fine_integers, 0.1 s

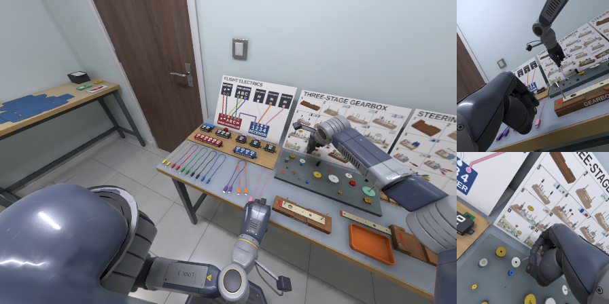R 716 -80 89, 4 0 -100, 100 -2 4, 0, tips 17 38 106, 19 51 108, 7 44 65, -10 41 58, -21 41 53. L 373 18 70, 76 -7 -65, -65 -10 -75, 0, tips 21 -44 80, 18 -48 125, 6 -43 74, -10 -40 66, -22 -38 60. Base. Camera 107 35 573, 64 31 -70, 43 -90 0
71559,-8048,8876,22220,21816,383,0,1747,3787,10617,1916,5131,10778,683,4400,6495,-983,4104,5848,-2138,4097,5263,37339,1800,6973,-17925,16853,-9040,0,2081,-4391,8026,1759,-4826,12458,625,-4307,7424,-986,-4042,6621,-2230,-3831,6007,0,0,0

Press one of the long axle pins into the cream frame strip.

70059,-8126,10408,22238,21826,368,55,1800,4114,10446,1996,4719,10533,675,4393,6548,-988,4152,5807,-2072,4050,5297,37312,1800,6958,-17920,16854,-9033,0,2143,-4445,8093,1692,-4921,12508,607,-4282,7482,-994,-4062,6605,-2240,-3856,6060,-1,1,2
